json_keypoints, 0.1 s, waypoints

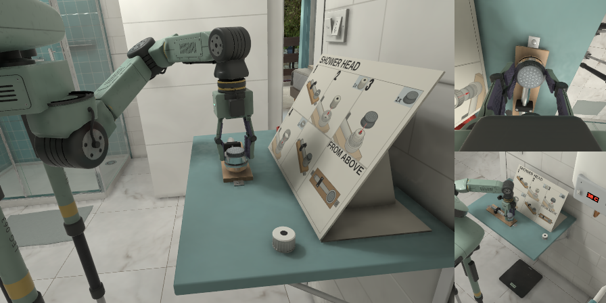R 592 -17 63, 0 0 -100, -100 -4 0, 56. Camera 483 -644 327, 13 92 -38, 98 -17 -6
{"arm": {"points": [592.1, -17.2, 183.2, 630.1, -15.7, 63.2, 554.0, -18.9, 63.2]}}

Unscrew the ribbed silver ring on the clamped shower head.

{"arm": {"points": [591.7, -16.9, 184.2, 625.2, -15.8, 64.2, 558.0, -18.3, 64.3]}}
